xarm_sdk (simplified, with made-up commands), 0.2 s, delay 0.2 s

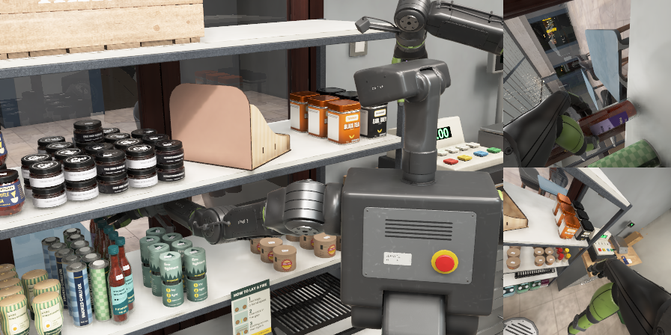R 293 39 525, 0 0 -100, 100 0 0, 96, tips 15 -12 123, 21 106 124, 4 106 125, -13 107 122, -28 104 102. L 373 884 107, -58 72 -38, -78 -63 1, 40, tips 15 -18 125, 23 -74 126, 7 -73 125, -10 -40 66, -21 -39 59. Camera -1145 56 794, 93 22 -29, 22 -97 -3
right.set_servo_cartesian([293.5, 39.4, 525.3, -180.0, 0.0, 90.0])
right.set_gripper_position(850)
right.move_thumb(14.9, -12.0, 123.1)
right.move_index(21.1, 105.6, 124.2)
right.move_middle(3.9, 106.3, 125.3)
right.move_ring(-12.6, 106.7, 121.6)
right.move_little(-28.2, 104.3, 102.2)
left.set_servo_cartesian([372.9, 884.1, 106.8, 178.4, 67.5, -52.4])
left.set_gripper_position(353)
left.move_thumb(15.1, -18.3, 124.5)
left.move_index(23.2, -73.7, 125.8)
left.move_middle(6.5, -72.8, 125.5)
left.move_ring(-9.8, -40.1, 65.9)
left.move_little(-21.3, -39.1, 59.5)

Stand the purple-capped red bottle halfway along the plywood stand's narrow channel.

right.set_servo_cartesian([293.4, 39.4, 525.3, -180.0, 0.0, 90.0])
left.set_servo_cartesian([373.1, 884.1, 106.7, 178.4, 67.5, -52.5])
left.set_gripper_position(194)
left.move_thumb(15.6, -30.7, 122.1)
left.move_index(23.3, -65.8, 124.4)
left.move_middle(6.5, -66.0, 123.8)
left.move_ring(-9.8, -40.1, 64.8)
left.move_little(-21.2, -39.2, 58.4)
